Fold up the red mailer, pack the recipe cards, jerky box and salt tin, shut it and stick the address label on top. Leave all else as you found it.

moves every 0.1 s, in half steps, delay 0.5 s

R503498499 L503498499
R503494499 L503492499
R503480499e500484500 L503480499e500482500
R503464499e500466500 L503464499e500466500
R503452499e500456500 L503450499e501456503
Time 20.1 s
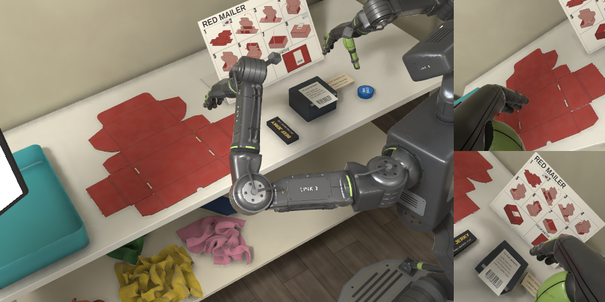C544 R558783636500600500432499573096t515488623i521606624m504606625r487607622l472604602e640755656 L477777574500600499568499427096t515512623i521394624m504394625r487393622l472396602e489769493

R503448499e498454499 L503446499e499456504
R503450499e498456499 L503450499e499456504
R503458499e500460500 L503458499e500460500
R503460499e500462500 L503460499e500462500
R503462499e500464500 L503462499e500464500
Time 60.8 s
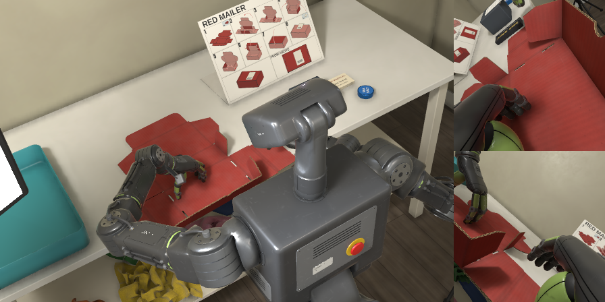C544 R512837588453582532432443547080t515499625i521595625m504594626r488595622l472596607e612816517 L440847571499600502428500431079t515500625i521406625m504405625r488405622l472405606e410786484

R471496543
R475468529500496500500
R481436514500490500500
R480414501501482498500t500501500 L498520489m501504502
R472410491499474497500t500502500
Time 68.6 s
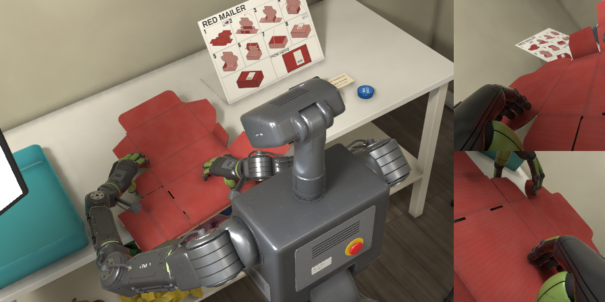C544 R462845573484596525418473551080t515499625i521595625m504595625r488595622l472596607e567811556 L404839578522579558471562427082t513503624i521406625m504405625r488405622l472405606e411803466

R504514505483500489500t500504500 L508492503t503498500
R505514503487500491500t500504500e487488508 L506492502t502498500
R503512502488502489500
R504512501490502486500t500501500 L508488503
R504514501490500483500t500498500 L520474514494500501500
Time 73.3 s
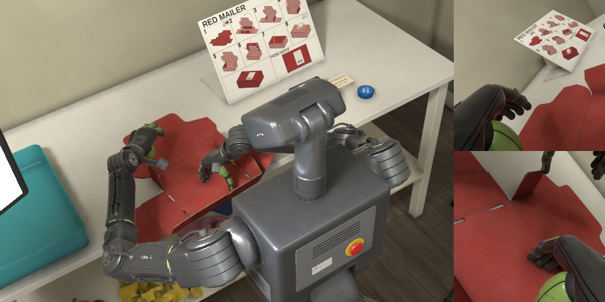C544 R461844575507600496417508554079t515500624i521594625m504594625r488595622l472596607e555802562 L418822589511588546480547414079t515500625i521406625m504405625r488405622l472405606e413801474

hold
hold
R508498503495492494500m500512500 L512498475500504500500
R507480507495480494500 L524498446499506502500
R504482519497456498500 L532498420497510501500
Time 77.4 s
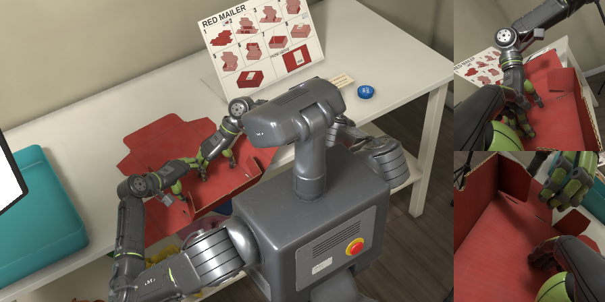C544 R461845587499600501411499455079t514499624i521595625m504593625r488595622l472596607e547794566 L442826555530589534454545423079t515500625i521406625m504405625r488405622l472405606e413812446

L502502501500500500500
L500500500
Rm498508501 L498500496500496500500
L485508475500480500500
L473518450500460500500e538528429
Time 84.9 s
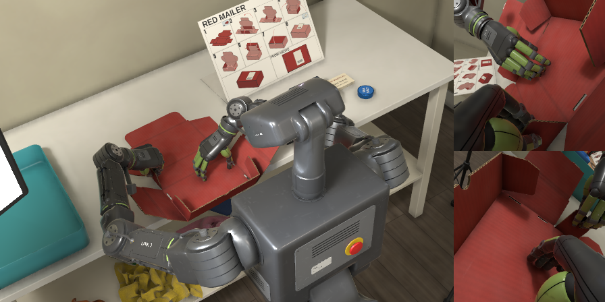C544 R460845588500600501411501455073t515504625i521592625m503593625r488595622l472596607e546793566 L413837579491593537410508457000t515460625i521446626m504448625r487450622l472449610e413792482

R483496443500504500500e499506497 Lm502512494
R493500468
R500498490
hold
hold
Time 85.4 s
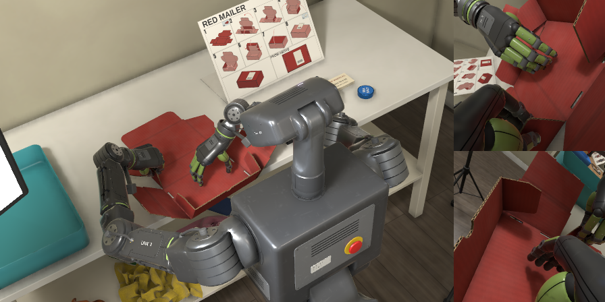C544 R458841575501600501409502458079t514500624i521594625m504595625r488595622l472596607e549795566 L413837579491593537410508458000t516458624i520446626m503449625r487452621l472451610e413792482

hold
R501498498
R503498499
L502496497
hold
hold
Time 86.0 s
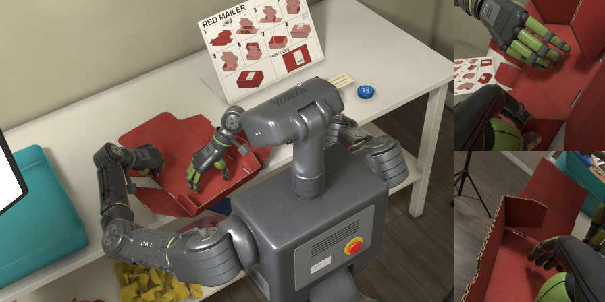C544 R456841571502600501409502459079t514500624i521594625m504595625r488595622l472596607e549795566 L413837579491593537410508458000t516458624i520446626m506449625r487452621l472451610e413792482

hold
B504501500
B513502500
B525503500
B534505500
B535505500
Lt503461476i499526486r502506497 B528504500
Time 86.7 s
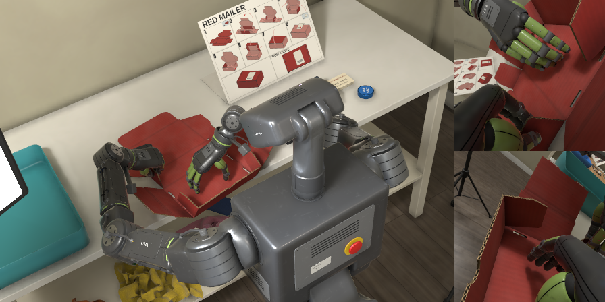C544 R456841572501600501409502459079t514500624i521594625m504595625r488595622l472596607e549795566 L413836579491593537410508458000t516458624i520446626m506449625r487452621l472451610e412792483

B515502500
hold
hold
Lr501504498
hold
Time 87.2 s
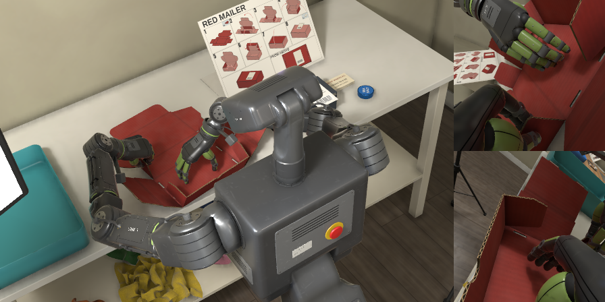C544 R445842585502600500409502459079t514500624i521594625m504595625r488595622l472596607e539795578 L402837593492593536410509458000t516458624i520446626m506449625r487452621l472451610e402792495

hold
hold
hold
hold
hold
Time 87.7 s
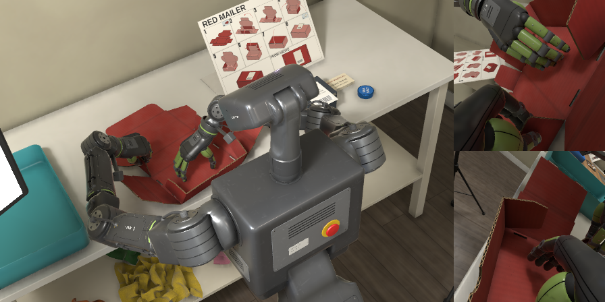C544 R446841584501600501409502459079t514500624i521594625m504595625r488595622l472596607e539795579 L403836592491593537410508457000t516458624i521446626m506449625r488453621l472451610e402792495

R498498492500510500500 L503498507500510500500
R495498487500520500500 L502498516500520500500
R496498485500524500500 L506496519500524500500
R497496486500522500500 L509496516500522500500
R498496489500514500500 L507496507500514500500
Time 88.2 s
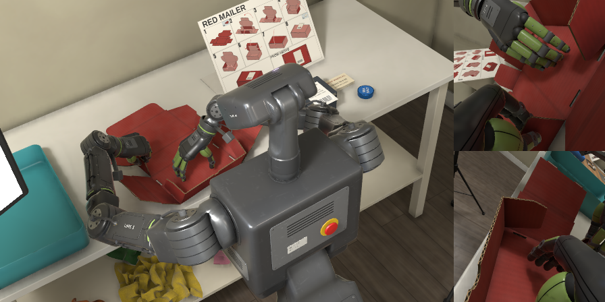C544 R446841585502600501409502459079t514500624i521594625m504595625r488595622l472596607e538795579 L403837592491593537410508457000t516458624i521446626m506449625r488453621l472451610e401792495

hold
hold
hold
Lt502462477i498527486
R503500499502498501500
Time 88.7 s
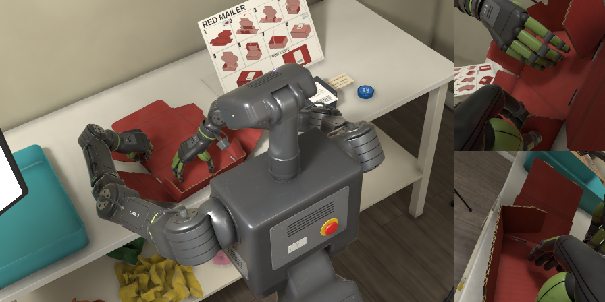C544 R444841582502600500403502475079t514500624i521594625m504595625r488595622l472596607e540796578 L403837597498593538404509474000t517458624i520445626m506449625r488454621l472451610e408785507

R505506506502494501500
R508514513500490500500
R508516517499488502500
R508516517499486502500
R509516516500486500500
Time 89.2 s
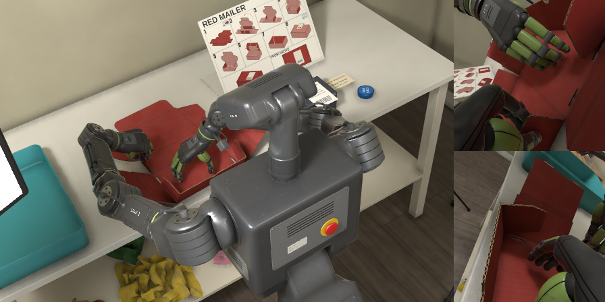C544 R444841582502600501403502475079t514500624i521594625m504595625r488595622l472596607e541797578 L403837596498593537404509474000t517458624i521445626m506449625r488454621l472451610e408785507

R509516516500486500500
R510522517501488498500
R512526518502490497500m499498501 L504496498
R511526515 L512490489500496500500
R512528511501498496500m498497502 L522484479500492500500
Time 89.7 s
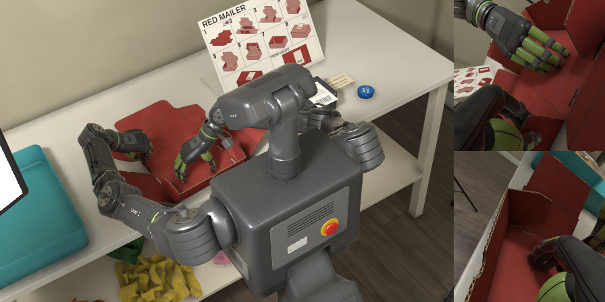C544 R446845586501600500407501464080t514500624i521594625m505595625r488595622l472596607e539797578 L403837596498593537404509474000t517458624i521445626m506449625r488454621l472451610e408785507

Rt494498500m497496502 L530482470500490500500
Rt492498500 L535484466498490499500
L538490465498492499500
Rt492501500m496496502 L541494465499492497500t502460476m499510495r500503499
L541502465498490496500
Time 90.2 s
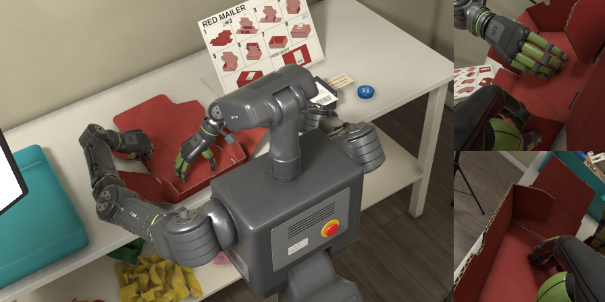C544 R446845588500600500410500456080t520500624i521595625m506596624r488595622l472596607e537796578 L405835594496592538405508471000t516459624i521446626m506449625r488453621l472451610e405789502

Rt493503500m496497503 L540512467496490495500
Rt494504501i499499500m496498503 L541520468496492495500m500508496r501505498
Rt495505501 L540530469496492495500e495520465
Ri500501500 L535540473495492497500
R510528507t497505500i500501500 L532544478495492497500t506461477i497528485m501507497r502506497
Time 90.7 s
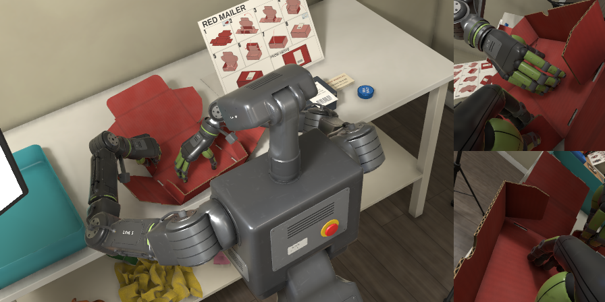C544 R446845588499600500410499456083t515496624i521594625m505594624r488595622l472596607e538797578 L412835586491592538408507462000t514459624i521446626m504450625r487453621l472451610e400796488

Rt498506500m497499502 L525540485
L514532493
Rt499506500 Lt507462478i497529484r501504498
Rt499506500
Rt500506500m498499502
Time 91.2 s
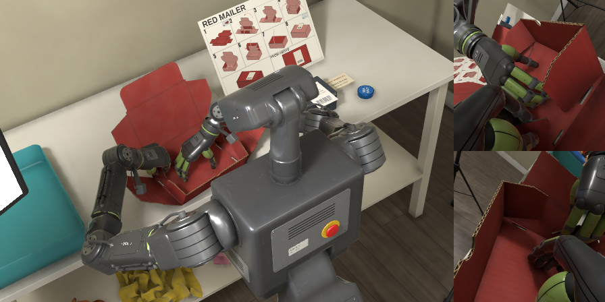C544 R446845588498600500410499456082t513497625i521595625m504594625r488595622l472596607e538797578 L419839580488592538412508453000t512459624i521445626m503449625r487452622l472451610e398801480

Rt500506501 L507518500
Rt501506501
Rt501506501 B500499501
R507528505501504491500 B501497503
R506528502500506493500t502506501 L508518498495504497500t507462478i497530483r500503498 B502495505
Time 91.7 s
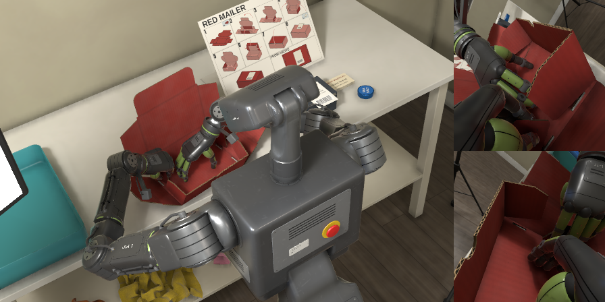C544 R446845588498600500410498456081t513498624i521595625m503594625r488595622l472596607e538797578 L420841579488592538413508452000t513458623i521444626m503449625r488453621l472451610e399802479

R507528500500506493500 L506518499495506497500 B502493506
R507528500t502505501 L504516498495506497500 B502491508
R507528500500506493500t503505501 L504516498494506498500 B502489510
R508528498500508493500t503504501 L504516498494508498500 B503488511
R508530496502508494500 L505516496495508497500 B503487512
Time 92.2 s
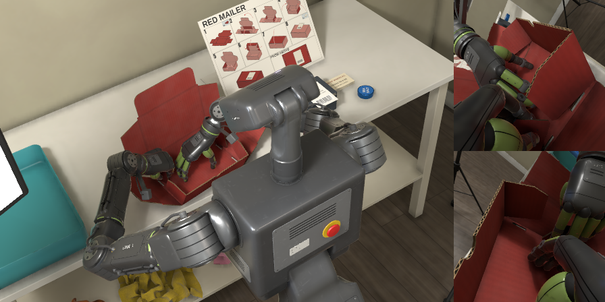C544 R446845588498600500410499456079t513500624i521595625m504594626r488595622l472596607e538797579 L420841579488592538413508452000t513458623i521444626m503449625r488453621l472451610e400802479

R508530496502508494500m498499501 L504514498497508498500 B503485513
R508530496500510493500 L503514495497508498500 B503485514
R509530497500510493500t504504500m498500501 L505514496495508497500t507463478i497531482m502507496 B504485514
R508528496500508493500 L503514495495508497500 B504485514
R508528496500508493500t504503500m497500501 L502514497 B503484514
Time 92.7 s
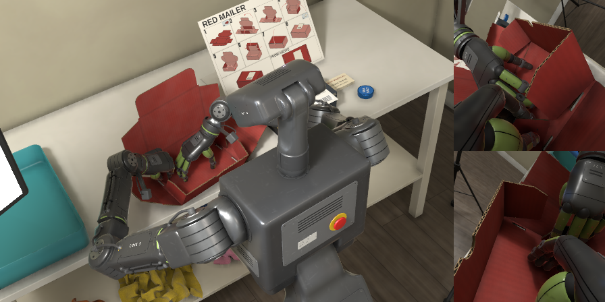C544 R446845588498600501411499455079t514500625i521595625m504594626r488595622l472596607e539798584 L420842579488592538412508452000t514458623i521444626m503449625r488453621l472451610e403802479

R508528496500508493500 L502514497497506498500 B503485513
R508528496500508493500t504503501 L503514495497508498500t507464479i497532482m501509496r501502499 B503486512
R508528496502508494500m497499502 L503514495495508497500 B503488511
R508528496501508496500t504502501 L505514496495506497500 B503489510
R508528498499508494500t505501501 L504512498497506498500 B502490509
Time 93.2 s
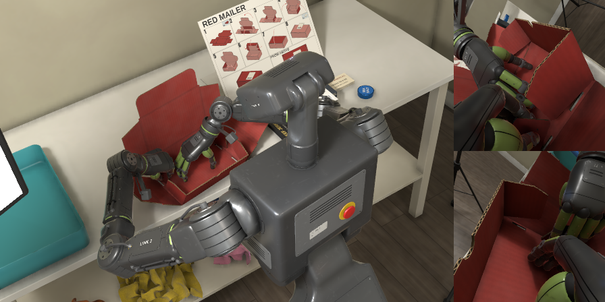C544 R446845588499600501411499455079t514500624i521595625m505594625r488595622l472596607e541798591 L420842579488592538413508452000t514458623i521444626m504449625r488453621l472451610e409802479

R507528500 L504512498 B502492507
Rt505501500 L504512498495504497500 B501494505
R509528501 B501497503
R509528501502504494500t504500500 L506514499r500501500
hold
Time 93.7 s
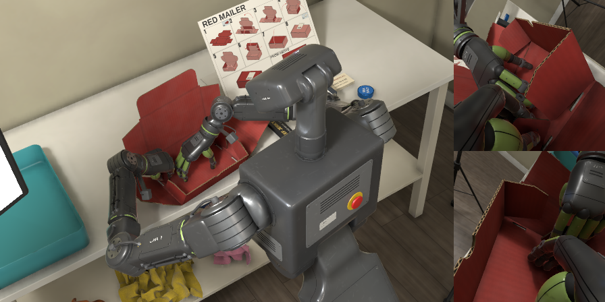C544 R446845588499600500410499456079t514501625i521595625m504595625r488595622l472596607e542799597 L420842579488592538413508452000t515458623i521444626m504449625r488452621l472451610e414801480

hold
R509528504t504500500
hold
hold
R501506503500500500500 L503506499502496501500
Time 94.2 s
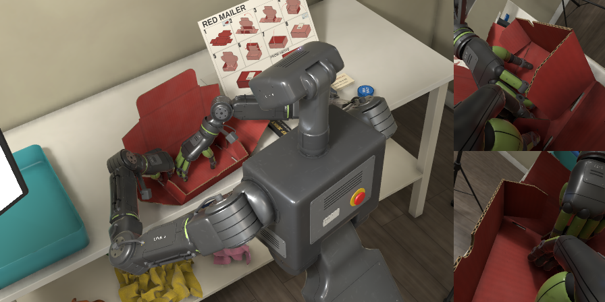C544 R446845589499600501411499455079t515500625i521595625m504594625r488595622l472596607e541799599 L420842579488592537413508452000t515458623i521444626m504449625r488452621l472451610e415801480

R501510503t503500500 L504512498502492501500
R502512501 L508520496500490500500i497532481r500503499
R503514499t500501500m500501500 L509524494500490500500
Rt499502500
Rm500502500
R504512501t499503501
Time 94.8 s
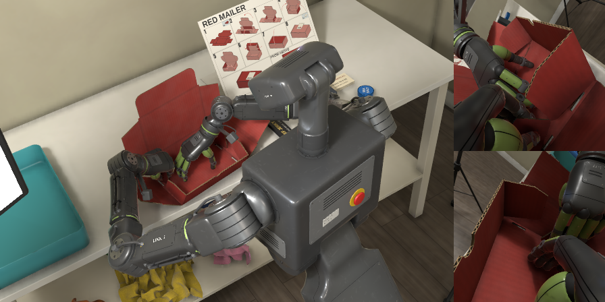C544 R446845589497600501411498455080t518498624i521595625m502593626r488595622l472596607e542799599 L420842579486591539414508449000t515457623i521444626m504448626r488452622l472451610e415802478

Rt498503501m501502501 Lt507465480m501510495r501504498
R504508501t497497501i500505500m501508500r500505500l500504498
R506484502t497489499i501511499m501517500r500508500l500508496
R508452503t497486497m501518499r500508500l500508496
R504422501499504502500t499492498i500505499m501510499r500507500
R503412495499512504500t500498499m500505498
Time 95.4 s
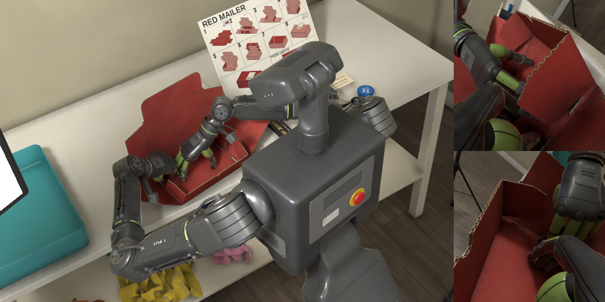C544 R446845589498600501411498455080t518499624i521595625m503594626r488595622l472596607e542799598 L421843579483590540417509445000t515457623i521444626m504448626r488452622l472451610e415803476

R498408484501530513500
R494412469502550518500m499503498
R490430457501564523500m500497500
R484444453504570527500m500495501
R475448451502570528500
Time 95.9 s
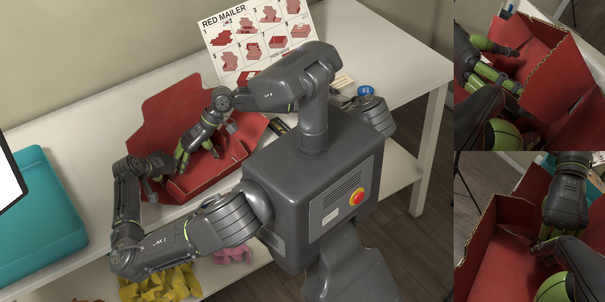C544 R447832589497600501409498459096t515487623i521606624m505608626r487606622l472604602e543795602 L421843579484590540417509446000t515457623i521445626m505448626r488452622l472451610e415803476

R467450456502570528500
R459452465502570528500
R450456478502564526500
R442470504503544517500
R435484528502524508500
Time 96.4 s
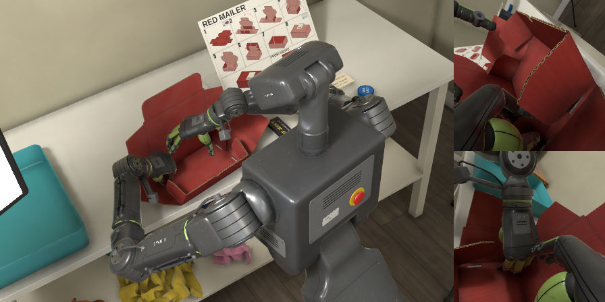C544 R443814579478597510404477514096t515487622i521606624m504607625r488607622l472604602e543799599 L421843579484590540417509446000t515458623i521445626m505448626r488452622l472451610e415803476

R437494547501510503500 L504514498
R442498550
R450500546502500501500e477476501
R465502534500498500500r500503499e485480504
R510504514496490492500e513492516 Lt507466481m500511494
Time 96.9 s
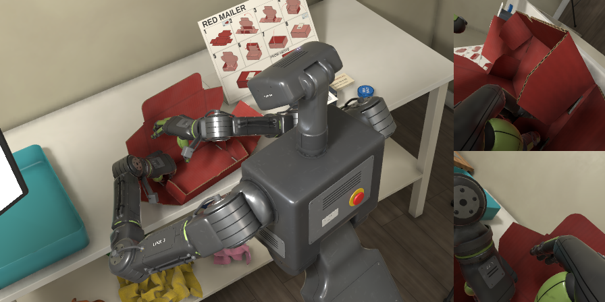C544 R428804577468592524427460555096t515487623i521606624m504607625r488607622l472604602e523802586 L420843579484590540417509446000t515457623i521445626m505448626r488452622l472451610e415803476

R557506495491480484500r500505499e540502530
R592510485487472477500e562506540
R610516481483466472500e571504541
R614522478483466469500
R612532477483470464500r500499500
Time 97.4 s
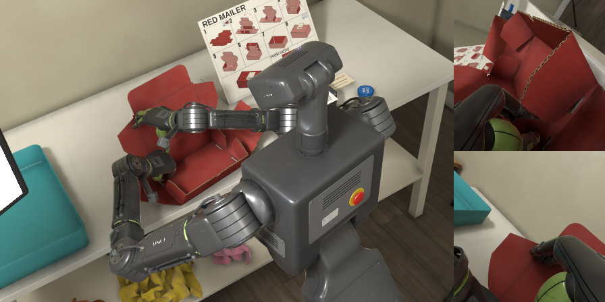C544 R418805586470593522425462554096t515487623i521606624m504606625r488606622l472604602e519798587 L420842579484590540417509445000t515458623i521445626m505448626r488452622l472451610e415803476

R606546480484476460500
R592562485485482458500
R569574491488490465500r500499500
R546578497491494477500
R522578500495496489500
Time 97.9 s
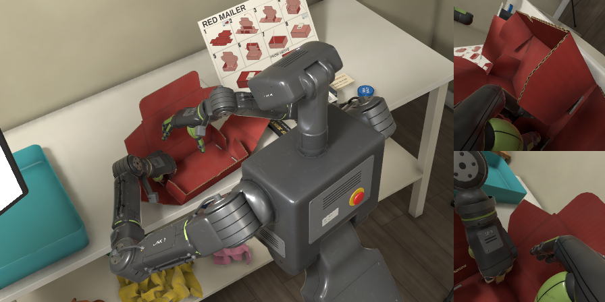C544 R446810581491599504406490534096t515487622i521606624m504606625r488608621l472604602e536799597 L421843579484590540417509446000t516458623i521445626m506449625r488452621l472451610e415803476

R504576505
R490564510
R486552517
R490540510
R497532505500502500500t500505502i500497501m500497500r500497500l500498501
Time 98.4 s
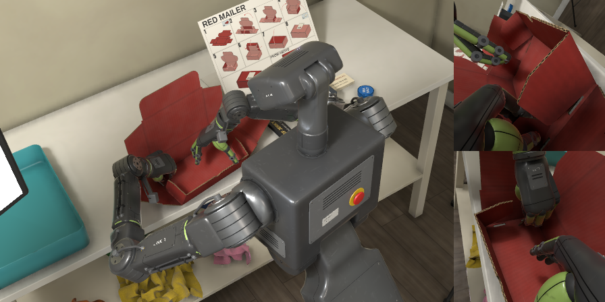C544 R462830579516599496404517524096t515487622i521606624m504606625r488607622l472604602e547804597 L421843579484590540417509446000t516458623i521445626m506449625r488452621l472451610e415803476

R499520502t500506502
R499516502t500508502i500496501m500495500r500495500l500497501
R496516502t500513503i500496501m500498501r500495500l500496502
R498514503t500511502m500499501
R499512502t500511501i500495501m500498501r500495500l500496502
